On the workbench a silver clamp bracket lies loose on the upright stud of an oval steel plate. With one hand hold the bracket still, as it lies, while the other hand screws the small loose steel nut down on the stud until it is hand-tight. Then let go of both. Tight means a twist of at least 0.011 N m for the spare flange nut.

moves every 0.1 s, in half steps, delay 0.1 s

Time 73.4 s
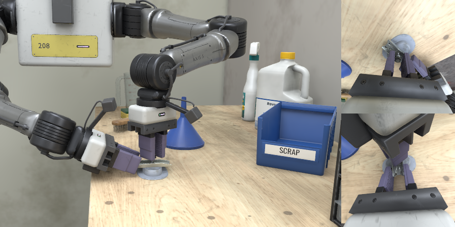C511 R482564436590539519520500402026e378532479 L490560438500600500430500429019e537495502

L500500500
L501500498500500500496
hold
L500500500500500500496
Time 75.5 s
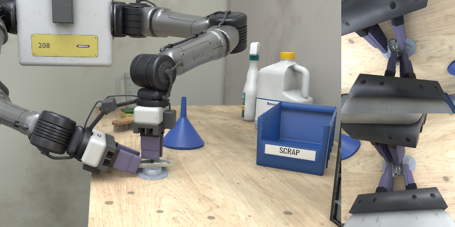C511 R482563436590539519520500402026e379532479 L490561438500600500536500593013e537492501

L500510504502626501500e500500500
L500510504500626500500e500498500
L498510504500626500500e497498497
L499510502501618498500
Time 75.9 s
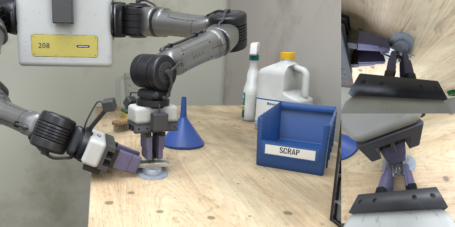C511 R482563436590539519520500402026e379532479 L490561438500600499595500530013e537491501

L499506502501576498500
L500500500500530500500
hold
hold
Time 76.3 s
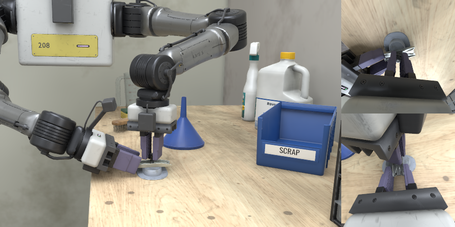C511 R482564436590539519520500402026e379532479 L490561438500600500597500475013e537490501

hold
L500500500500500500510
L500500500500500500506
hold
hold
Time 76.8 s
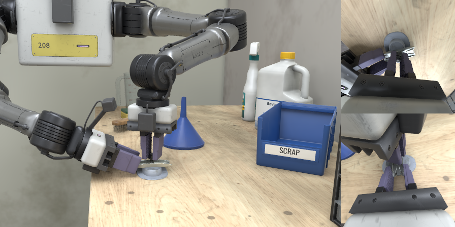C511 R482564436590539519520500402026e379532479 L490561438500600500597500475015e537490501

hold
hold
hold
hold
L500500500500476500500
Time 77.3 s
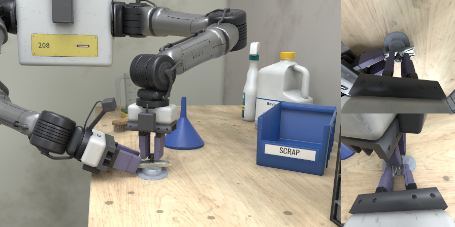C511 R482564436590539519520500402026e379532479 L490561438500600500597500475019e537490501

L500498500500432500500
L500500500500398500500e500502500
L500500500500386500500
L501500498500384500500
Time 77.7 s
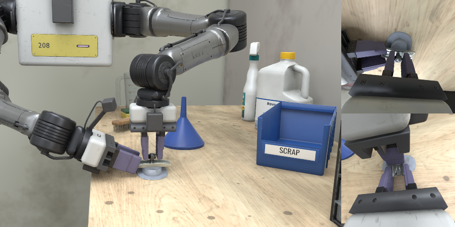C511 R482564436590539519520500402026e379532479 L490561438500600500597500526019e537491501

L500500500500382500500e500500500
L500500500500382500500
L500500500500382500500
L500500500500384500500
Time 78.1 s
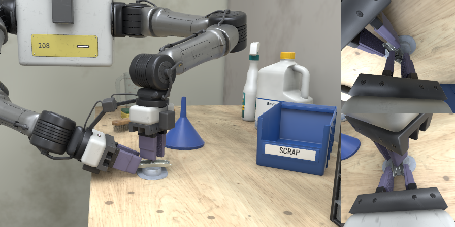C511 R482564436590539519520500402026e379532479 L490560438500600500544500590019e537491501

L500502500500384500500e500500500
L500500500500384500500
L501498498500384500500
L500500500500384500500
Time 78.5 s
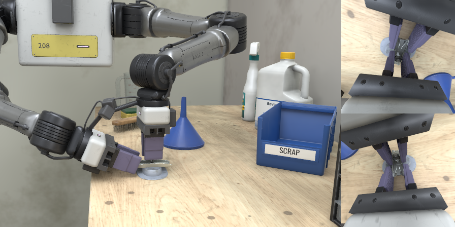C511 R482564436590539519520500402026e378532479 L490561438500600500463500593019e537492501

L500500500500384500500e500500500
L500500500500384500500
L500500500500384500500
L500502500500382500500
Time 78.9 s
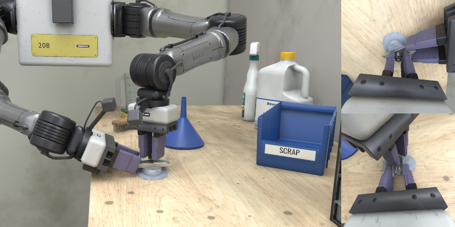C511 R482564436590539519520500402026e379532479 L490560437500600500407500536019e537493501

L499500502500382500500e500504500
L500500500500384500500
L501498498500384500500
L500500500500408500500
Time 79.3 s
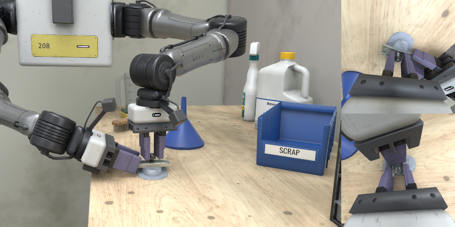C511 R482564436590539519520500402026e378532479 L490561438500600500411500454019e537494501

L500500500500454500500
hold
hold
hold
L500500500500500500495
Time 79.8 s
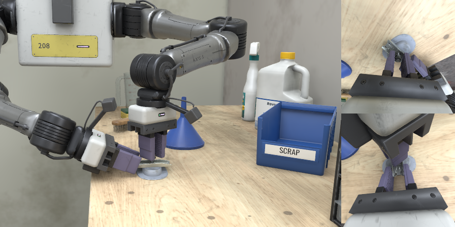C511 R482564436590539519520500402026e378532479 L490561438500600500430500429019e537496502

hold
hold
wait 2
L500500500500500500496
hold
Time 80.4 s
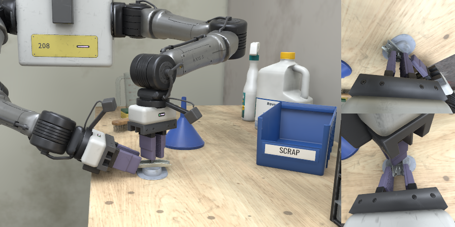C511 R482564436590539519520500402026e378532479 L490561438500600500430500429014e537496502

L500500500500500500496
L499504502500508500500e500496500
L498508504500524500505e500496500
L498512504500554500500e500498500
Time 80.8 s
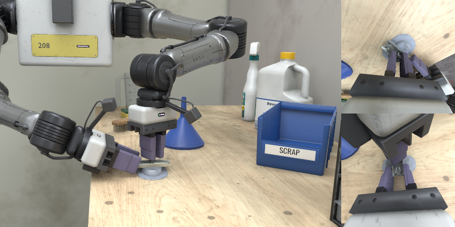C511 R482563436590539519520500402026e379532479 L490561438500600500427500432013e537495502

L498512504500592500500e500500500
L498512506500616500500e500500500
L500512506500624500500e499498497
L500512506500626500500e499498497
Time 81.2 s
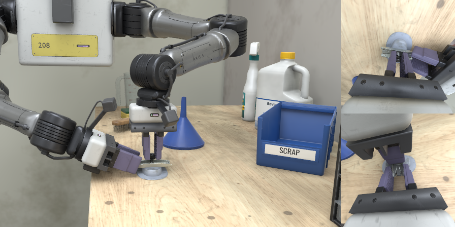C511 R482563436590539519521500402026e379532479 L490561438500600499400500491013e537494502

L500512504503626499500e497498497
L500512504503626499500e497498497
L500512504500626500500e500500500
L500512504500626500500
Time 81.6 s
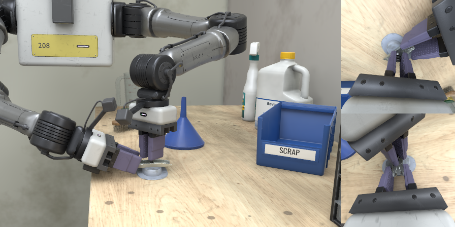C511 R482563436590539519520500402026e379532479 L490561438500600500431500573013e537493501

L500512504501626498500
L500512504501626498500e497498497
L500512504500626500500e499492497
L500512504500626500500
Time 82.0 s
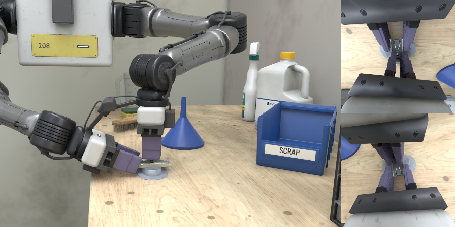C511 R482563436590539519520500402026e379532479 L490561438500600500514500599013e537492501

L501512503501626498500
L501512503501626498500
L501512503500626500500e497500497
L501512503500626500500e500496500
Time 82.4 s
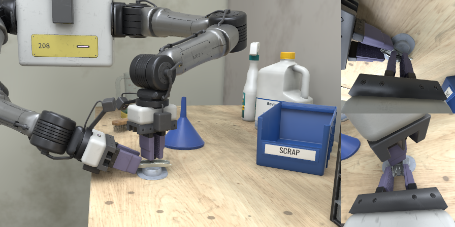C511 R482563436590539519520500402026e378532479 L490561438500600500586500551013e537491501

L501512503501626498500e497498497
L499510502501598498500e497500497
L500504500500552500500
L500502500
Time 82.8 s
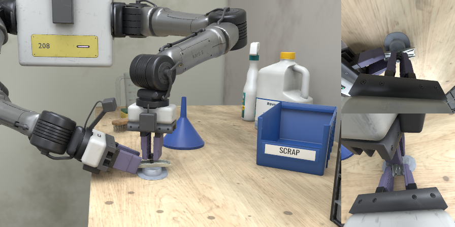C511 R482564436590539519520500402026e378532479 L490561438500600500597500477013e537490500

hold
hold
L500500500500500500510
L500500500500500500506
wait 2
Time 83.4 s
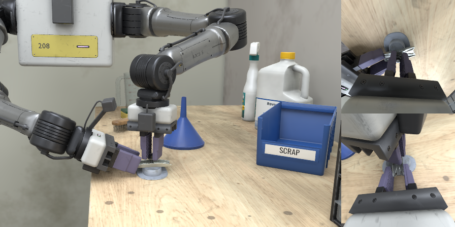C511 R482563436590539519520500402026e378532479 L490561438500600500597500474013e537490500

hold
hold
L501500498500492500500
L501500498500454500500
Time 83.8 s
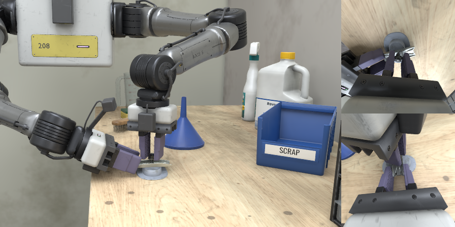C511 R482563436590539519520500402026e378532479 L490561438500600500597500475019e537490500

L500500500500410500500
L500500500500388500500e500500500
L500500500500384500500
L500500500500384500500
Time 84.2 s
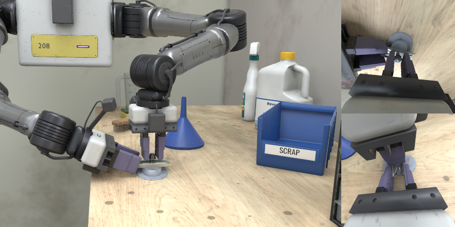C511 R482564436590539519520500402026e378532479 L490561438500600500593500536019e537491501

L500500500500384500500
L500500500500384500500e500498500
L500500500500382500500
L500500500500382500500
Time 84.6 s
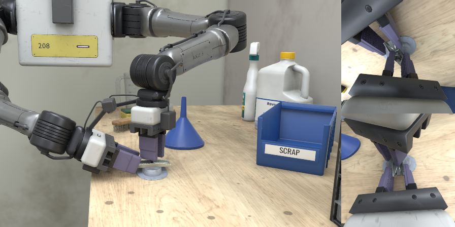C511 R482564436590539519520500402026e378532479 L490561438500600500535500594019e537491501

L500500500500384500500
L500500500500384500500e500500500
L500500500500384500500
L500500500500384500500
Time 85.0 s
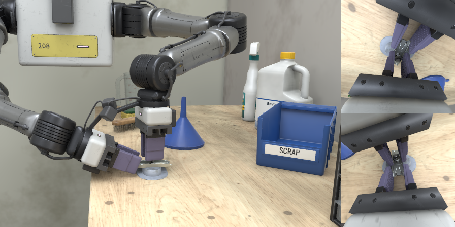C511 R482564436590539519520500402026e378532479 L490561438500600500454500589019e537492501

L500502500500384500500
L500500500500384500500e501504503
L500500500500384500500
L500500500500382500500
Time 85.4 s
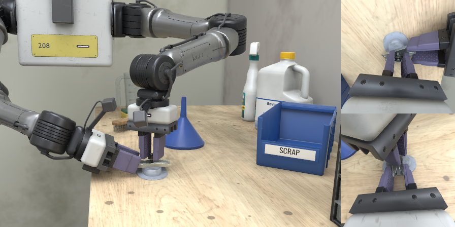C511 R482564436590539519520500402026e378532479 L490561438500600500403500525019e537493501

L500500500500384500500e500504500
L500500500500384500500
L500500500500392500500
L500500500500430500500
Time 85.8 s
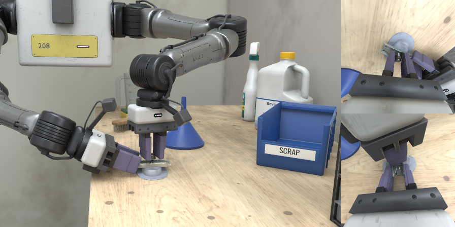C511 R482564436590539519520500402026e378532479 L490561438500600500416500445019e537494501

L500500500500472500500
hold
hold
L500500500500502500495
hold
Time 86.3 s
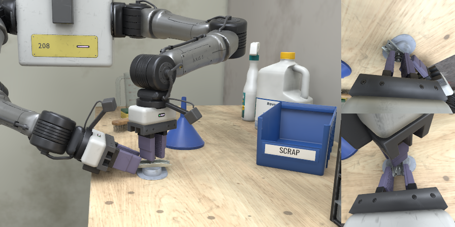C511 R482564436590539519520500402026e378532479 L490561438500600500430500429019e537495502

L500500500500500500500
hold
hold
L500500500500500500496
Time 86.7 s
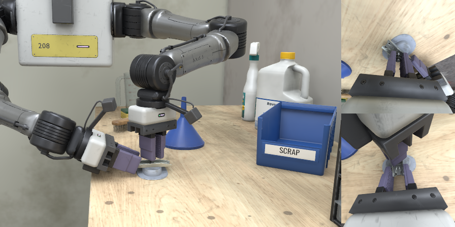C511 R482564436590539519520500402026e378532479 L490561438500600500430500429014e537495502

hold
L500500500500500500496
L500500500500502500500
L499506502500516500505e500496500
L498510504500538500500
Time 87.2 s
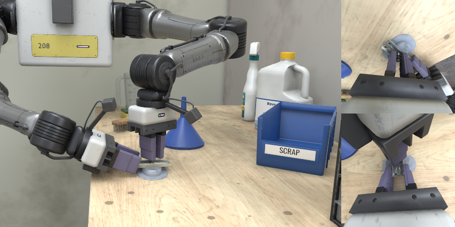C511 R482564436590539519520500402026e378532479 L490561438500600500429500429013e537495502

L498512504500574500500
L498512504500606500500e500500500
L498512504500622500500e499494497
L500512504500624500500e499494497
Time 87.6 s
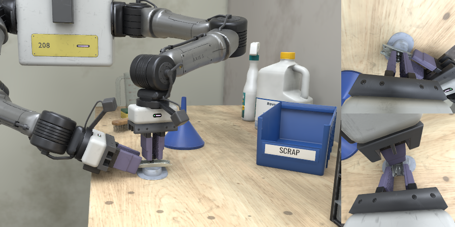C511 R482563436590539519520500402026e379532479 L490561438500600500405500470013e537494502

L500512504500626500500
L500512504501626498500
L500512504503626499500
L500512504503626499500e497498497
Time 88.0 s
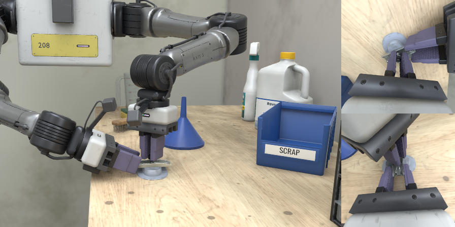C511 R482563436590539519520500402026e379532479 L490561438500600499417500556013e537493501

L500512504500626500500e499494497
L500512504500626500500e499494497
L500512504501626498500
L500512504501626498500
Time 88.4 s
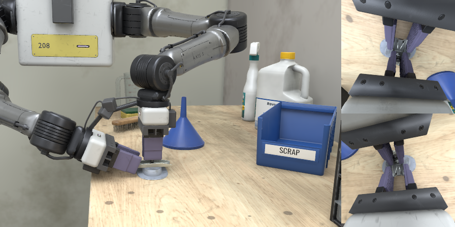C511 R482564436590539519520500402026e379532479 L490561438499600499492500600013e537491501

L500512504500626500500
L500512504502626501500e497498497
L500512504501626498500e497494497
L500512504501626498500e497498497
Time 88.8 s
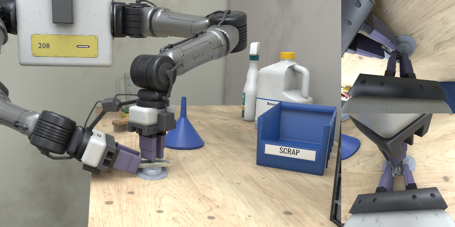C511 R482563436590539519520500402026e379532479 L490561438500600500573501569013e537491501

L500512504500626500500e500500500
L499510502502618501500
L499506502501576498500
L500502500500530500500
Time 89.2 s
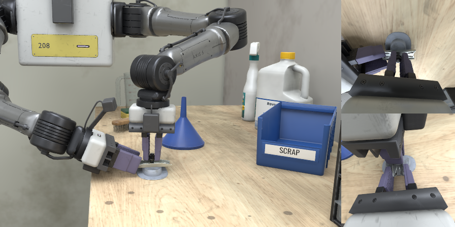C511 R482563436590539519520500402026e379532479 L490561438500600500599500488013e537490500

L500500500
hold
hold
L500500500500500500510
L500500500500500500506
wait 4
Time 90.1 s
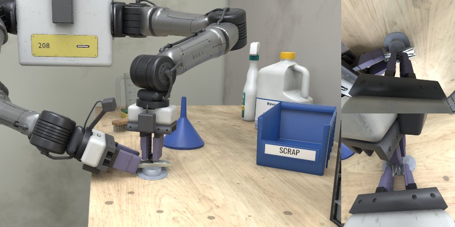C511 R482563436590539519520500402026e378532479 L490561438500600500597500475013e537490500

hold
hold
L500500500500476500500
L500500500500432500500
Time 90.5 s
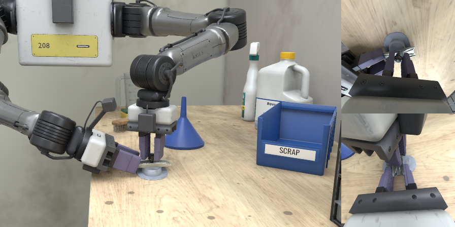C511 R482564436590539519520500402026e379532479 L490561438500600500597500475019e537490500

L500500500500398500500e500498500
L500500500500384500500
L501498498500382500500
L500500500500384500500
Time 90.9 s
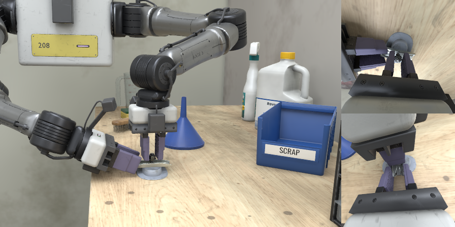C511 R482564436590539519520500402026e379532479 L490561438500600500593500536019e537490500

L500500500500384500500e500502500
L500500500500384500500
L500500500500384500500
L500500500502384501500e500500500
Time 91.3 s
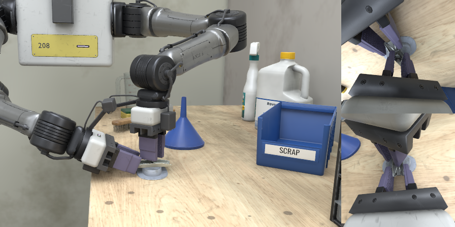C511 R482564436590539519520500402026e379532479 L490561438500600500535500594019e537491501

L500500500502382501500
L500500500500384500500
L500500500500384500500
L500502500500384500500e501502503
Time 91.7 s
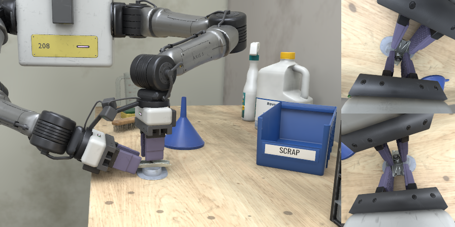C511 R482563436590539519520500402026e378532479 L490561438500600500454500589019e537492501

L500500500500384500500
L500498500500384500500
L500500500500384500500e500504500
L500502500500384500500
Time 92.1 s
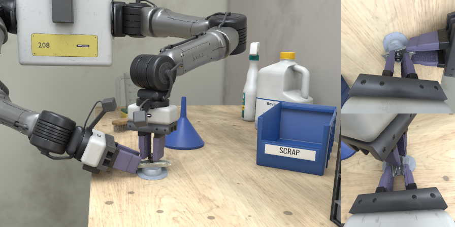C511 R482564436590539519520500402026e379532479 L490561438500600500403500525019e537493501

L500500500500384500500
L500500500500384500500e500502500
L500500500500408500500
L500500500500452500500
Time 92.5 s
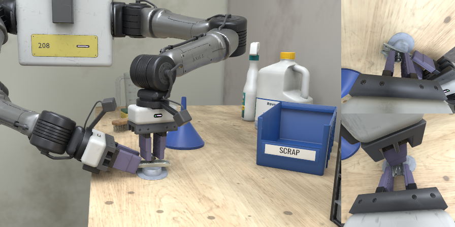C511 R482564436590539519520500402026e379532479 L490561438500600500416500445019e537494501

L500500500
hold
hold
L500500500500500500495
hold
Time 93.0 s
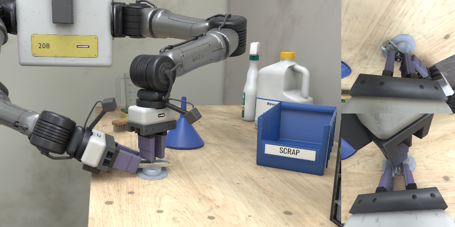C511 R482564436590539519520500402026e378532479 L490561438500600500430500429019e537494501

hold
hold
L500500500500500500496
hold
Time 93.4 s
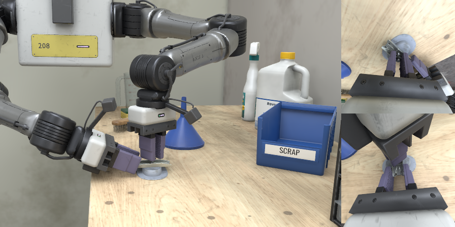C511 R482564436590539519520500402026e378532479 L490561438500600500430500429014e537494501

L500500500500500500496
hold
L500502500500510500505
L501508503500526500500
L501512503500554500500
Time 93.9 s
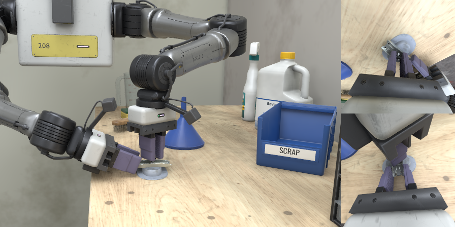C511 R482564436590539519520500402026e378532479 L490561438500600500426500432013e537494501

L500512504500590500500
L500512504500614500500e499494497
L500512504501624498500
L500512504501626498500
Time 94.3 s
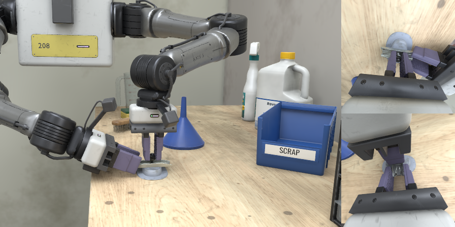C511 R482563436590539519520500402026e378532479 L490561438500600499400499491013e537493501

L500512504503626499500
L500512504503626499500e497496497
L500512504500626500500e497498497
L500512504500628500500e497500497
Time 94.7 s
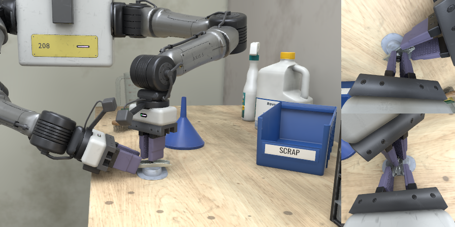C511 R482563436590539519520500402026e378532479 L490561438500600500431500572013e537492501

L500512504501628498500e497500497
L500512504501626498500e497498497
L500512504500626500500e500500500
L500512504500626500500e500500500
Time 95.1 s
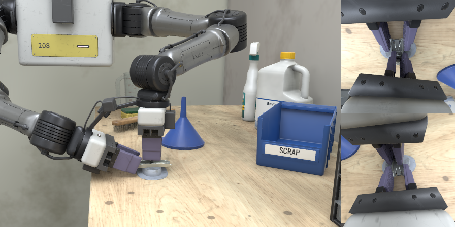C511 R482563436590539519520500402026e379532479 L490561438500600500514500599013e537491501

L500512504501626498500e497500497
L500512504501626498500e497500497
L500512504501626498500e497498497
L500512504500626500500
